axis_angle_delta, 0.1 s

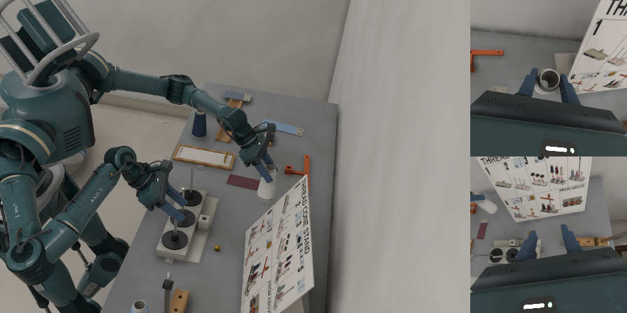R 475 -213 295, 70 12 -70, 17 -99 0, 48. L 681 125 193, 64 -11 -76, -18 -98 0, 43. Base. Camera 698 -1259 1283, -8 79 -60, 98 17 9

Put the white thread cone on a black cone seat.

right position: 0.0 0.0 0.0
left position: 0.0 0.0 0.1; rotation: -0.11 -0.29 0.95 0.1; gripper: 3.3
base: -0.3 -1.2 0.0
